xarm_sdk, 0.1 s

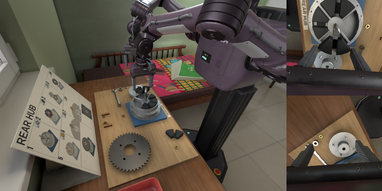R 401 -287 169, 0 0 -100, -88 48 0, 96. L 423 -101 145, 0 0 -100, 100 -1 0, 74. Base. Camera 633 459 552, -28 -74 -61, -94 34 2
right.set_servo_cartesian([401.0, -287.1, 169.0, -180.0, -0.1, -118.8])
right.set_gripper_position(738)
left.set_servo_cartesian([423.3, -101.3, 144.7, -179.9, 0.2, 89.6])
left.set_gripper_position(575)
base.move(0.0, 0.0, 0.0)

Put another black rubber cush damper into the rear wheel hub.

right.set_servo_cartesian([400.9, -287.1, 169.0, -179.9, -0.1, -118.8])
left.set_servo_cartesian([422.9, -101.4, 142.3, -179.9, 0.1, 89.8])
left.set_gripper_position(499)
base.move(0.1, 0.0, 0.0)
